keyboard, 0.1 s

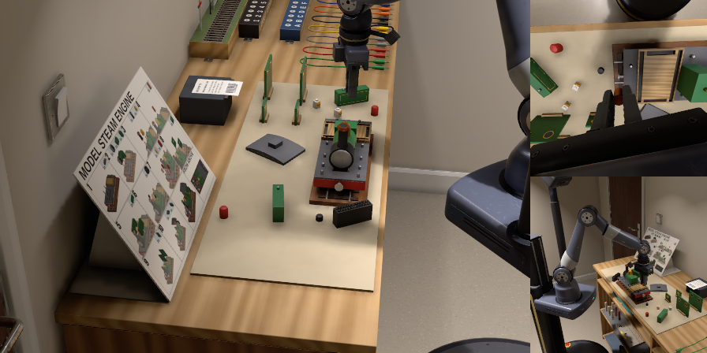R 196 918 1809, 0 100 0, 10 0 -99, 14. Base. Camera 1904, 0 54 84, 100 0 0

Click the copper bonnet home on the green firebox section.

> a3 r6 s21 q2 x14
